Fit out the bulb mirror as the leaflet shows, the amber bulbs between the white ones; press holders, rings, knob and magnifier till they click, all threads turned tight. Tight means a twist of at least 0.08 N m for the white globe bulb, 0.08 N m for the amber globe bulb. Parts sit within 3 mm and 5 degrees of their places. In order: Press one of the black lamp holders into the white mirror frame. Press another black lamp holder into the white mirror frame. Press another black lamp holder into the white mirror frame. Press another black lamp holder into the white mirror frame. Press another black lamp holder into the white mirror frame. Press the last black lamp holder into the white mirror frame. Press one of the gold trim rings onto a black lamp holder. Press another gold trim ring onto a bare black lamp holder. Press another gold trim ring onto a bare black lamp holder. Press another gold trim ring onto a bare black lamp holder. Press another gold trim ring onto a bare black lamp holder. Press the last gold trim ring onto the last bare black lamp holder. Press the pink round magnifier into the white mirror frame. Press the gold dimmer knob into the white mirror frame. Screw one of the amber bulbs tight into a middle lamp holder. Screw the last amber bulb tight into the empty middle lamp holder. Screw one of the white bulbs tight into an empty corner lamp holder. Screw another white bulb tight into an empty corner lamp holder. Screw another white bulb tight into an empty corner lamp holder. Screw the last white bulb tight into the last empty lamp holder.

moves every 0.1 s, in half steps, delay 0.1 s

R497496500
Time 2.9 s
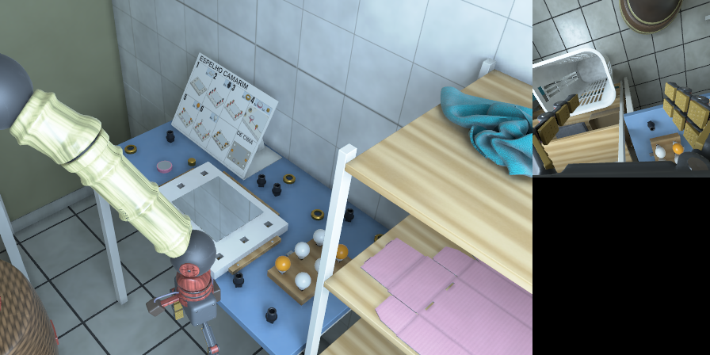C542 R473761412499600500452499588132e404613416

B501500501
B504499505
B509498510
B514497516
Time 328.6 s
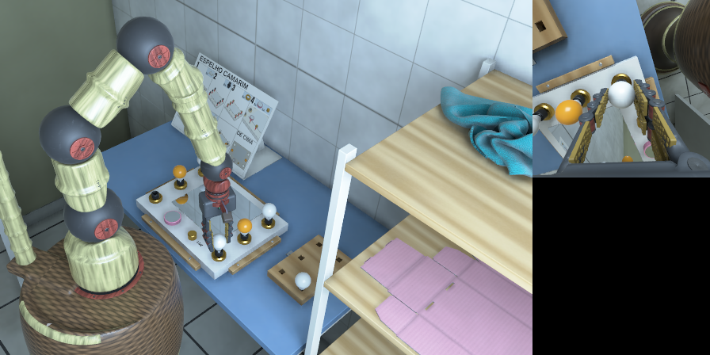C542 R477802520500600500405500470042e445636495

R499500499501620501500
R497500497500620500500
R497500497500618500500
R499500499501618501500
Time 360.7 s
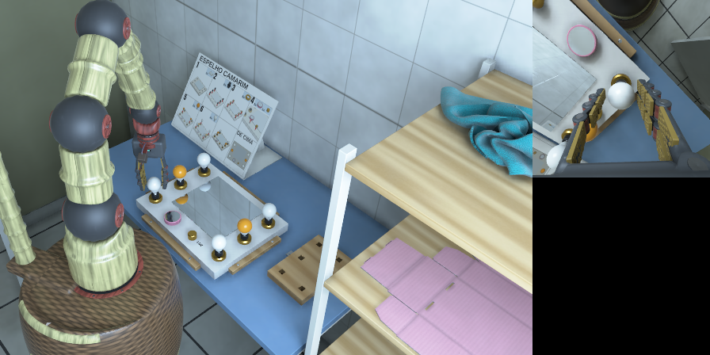C542 R423802578500600500400500492054e417642524

R500496497501382499500
R501496496500382497500
R503496497501380499500
R501498499500380500500
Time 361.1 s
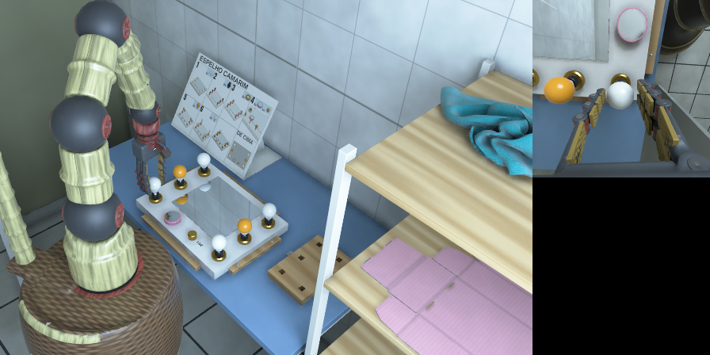C542 R423802578500600500443500418054e417642524

R501498499500380500500
R500496497501380499500
R500496497501382499500
R500496497499382499500
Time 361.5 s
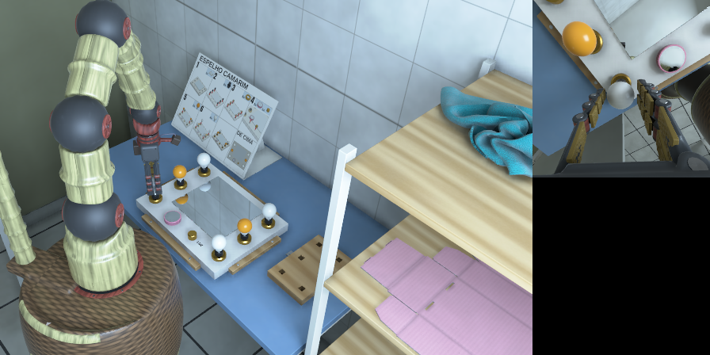C542 R423802578500600500530500405054e417642524

R501498499499380499500
R501498499500396500500
R501496496501440501500
R501496496
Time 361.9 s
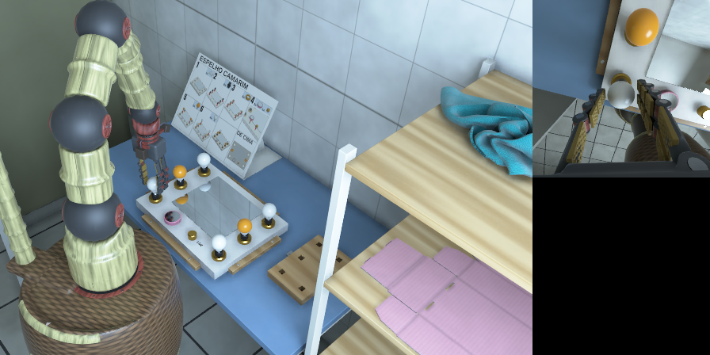C542 R423802578500600500591500459054e417642525

hold
hold
R501496499500500500485
hold
hold
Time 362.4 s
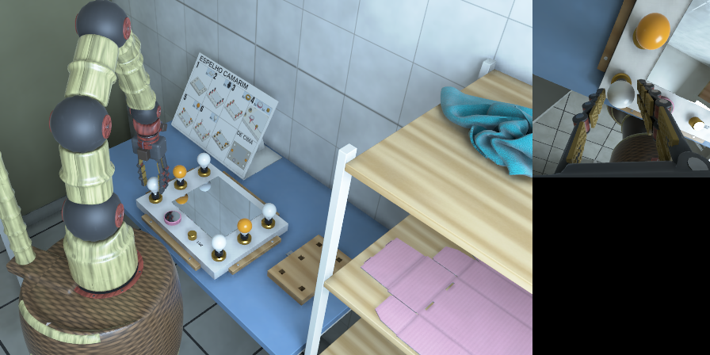C542 R423802578500600500595500468054e418642524

hold
hold
hold
hold
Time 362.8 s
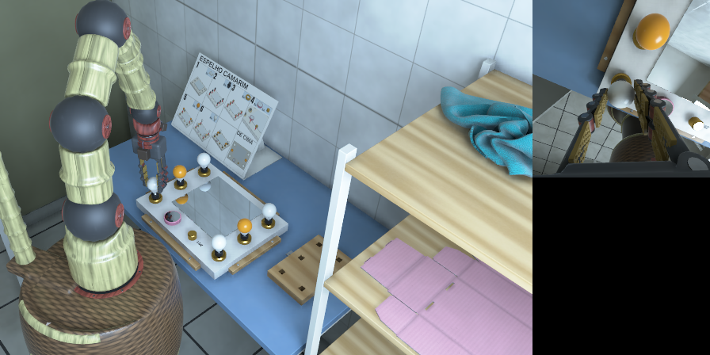C542 R423801578500600500595500467043e418642524

hold
R500498497500516500500
R500500497500560500500
R500500497500600500500
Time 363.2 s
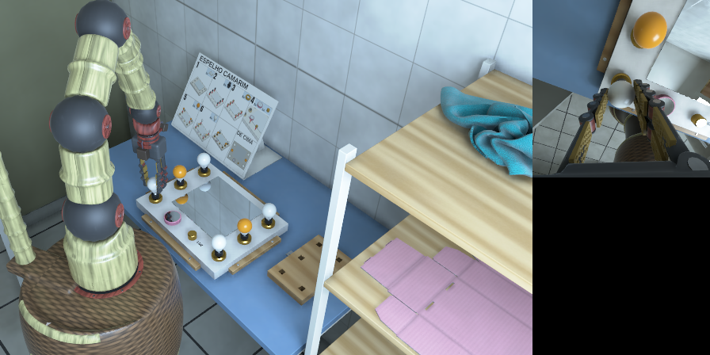C542 R423801578500600500591500458042e417642524

R501500496500616500500
R503500497501620501500
R501500496501622501500
R501500496499622501500
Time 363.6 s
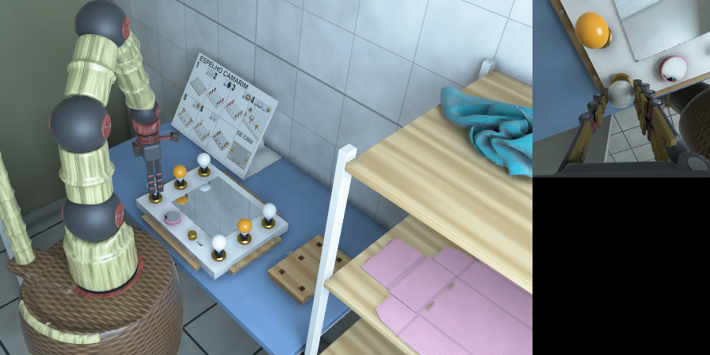C542 R423802578500600500527500404042e417642524

R501500496499620501500
R501500496499620501500
R501500496501620501500
R501500496501620501500
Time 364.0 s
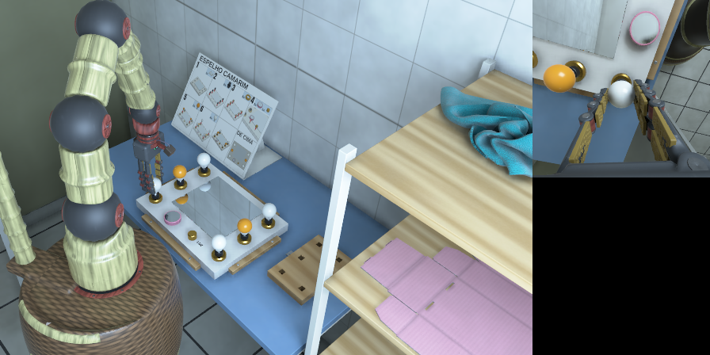C542 R423802578500600500441500419042e417642524

R501500496499618501500
R500500494499618501500
R500500494500620500500
R500500494501620501500
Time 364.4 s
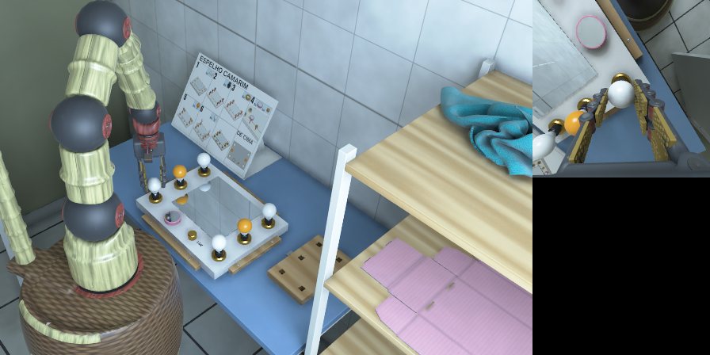C542 R423802578500600500400500495042e417642525

R500500494500620503500
R500500494500620503500
R500500494500620503500
R498500496500620503500
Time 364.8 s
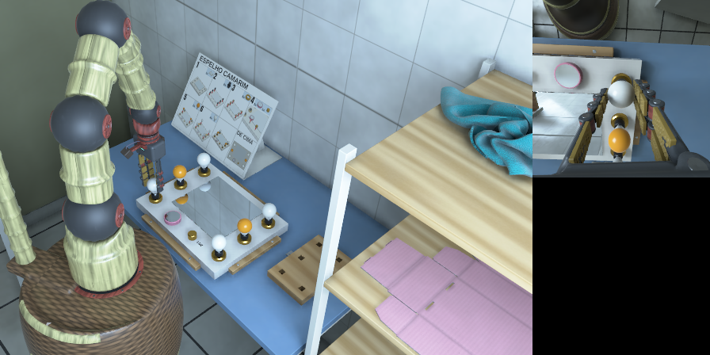C542 R423802578500600500434500575042e417642524

R498500496500620503500
R500500497500620500500
R500500497500620500500
R500500497501618501500
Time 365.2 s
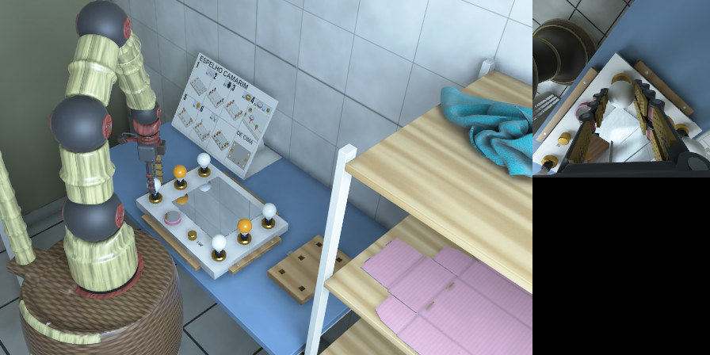C542 R423802578500600500518500598042e417642525

R500500497501618501500
R500500497501620501500
R500500497501620501500
R501500499501606501500
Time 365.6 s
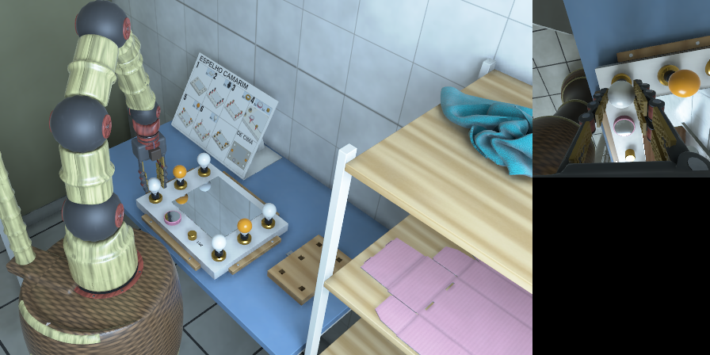C542 R423802578500600500588500548042e417642525

R501500499499560501500
R501500499500520500500
R500500497500502500500
hold
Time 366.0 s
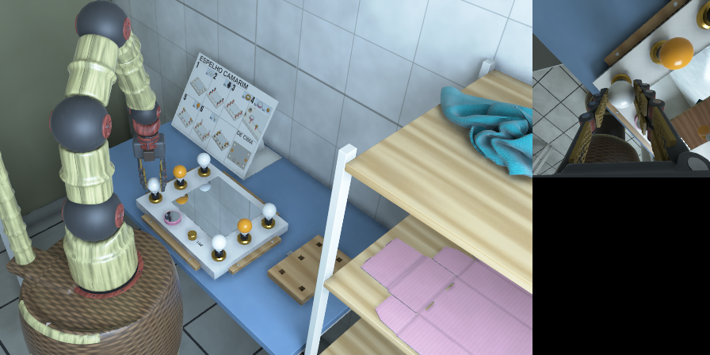C542 R423802578500600500599500511042e417643525

hold
R500496497500500500500
hold
hold
hold
R501496499500500500512
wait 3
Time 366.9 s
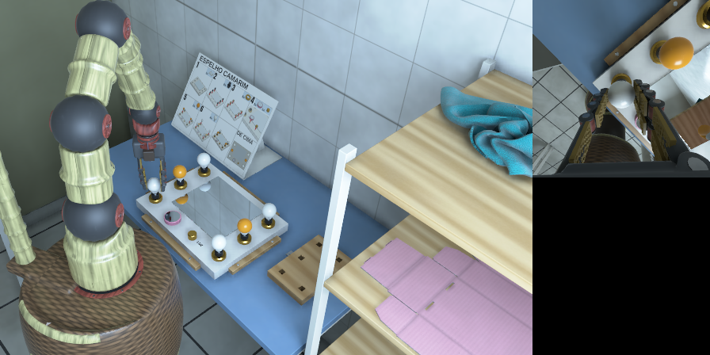C542 R423802578500600499599500511042e417643525

hold
hold
R501498496501492501500
R501498496501452501500
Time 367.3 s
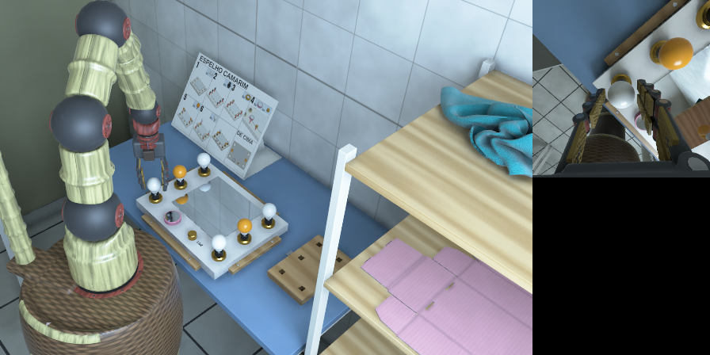C542 R423802578500600500599500512054e417642525

R501500496500412500500
R500498497501392499500
R500498497501384499500
R501496499500380500500
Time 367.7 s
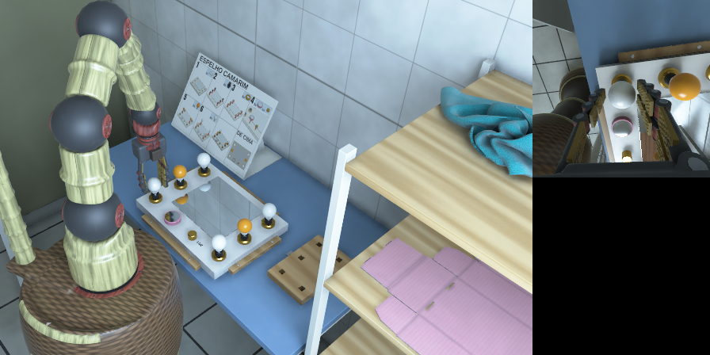C542 R423802578500600500572500570054e417643525

R503496497499380499500
R503496497501380499500
R500496497500380500500
R500496497500382500500
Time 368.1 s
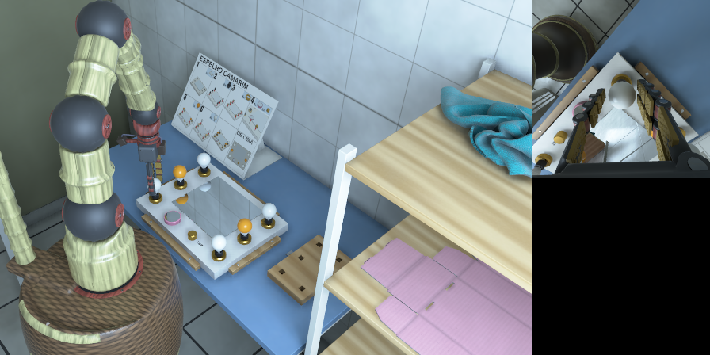C542 R423802578500600500490500599054e418643525

R501496499501382499500
R503496497501380499500
R501496496499380499500
R500498497499380499500
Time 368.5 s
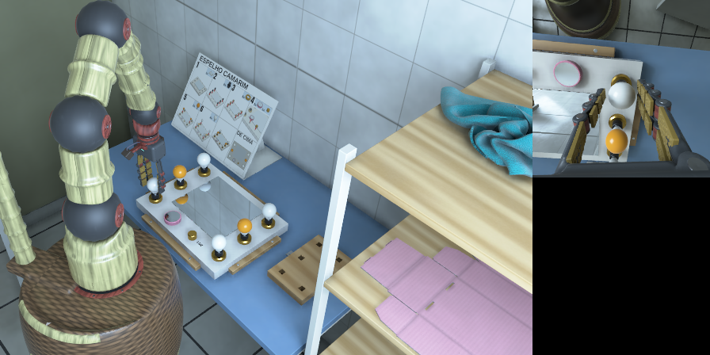C542 R423802578500600500416500554054e417642524

R501498499500380500500
R501496499500382500500
R501496499501382499500
R501496499501380499500
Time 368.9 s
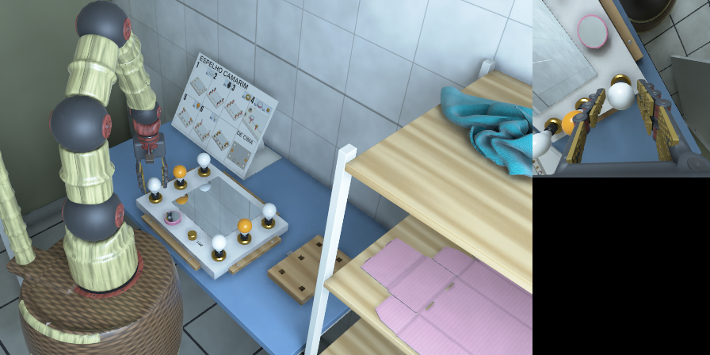C542 R423802578500600499405500469054e418643525

R501498496500380500500
R500498497500380500500
R501498499501382499500
R501496499501382499500
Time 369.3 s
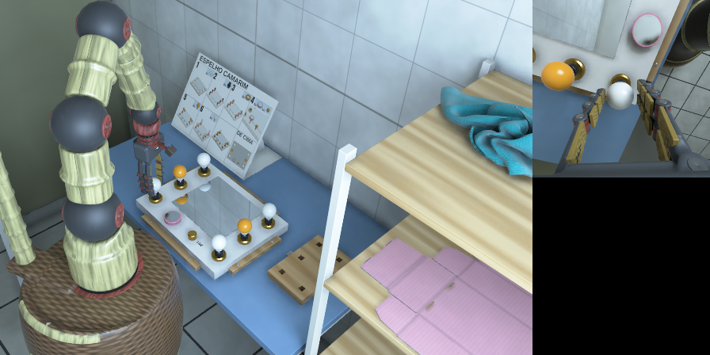C542 R423802578500600500466500406054e418643525

R500496497500380500500
R500496497500380500500
R501496499501380499500
R503496497501380499500
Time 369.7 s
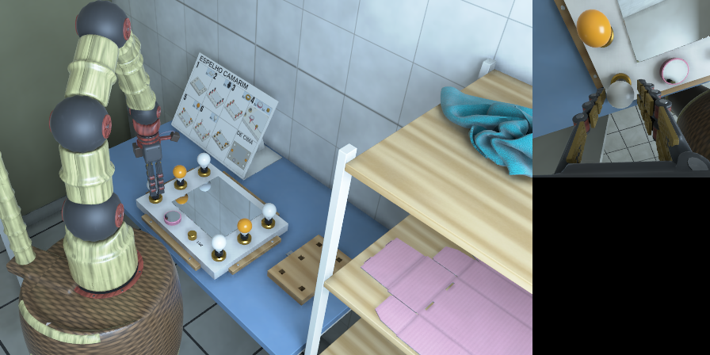C542 R423802578500600500552500415054e417643525

R501498496500384500500
R500498497500422500500
R500496497500468500500
hold
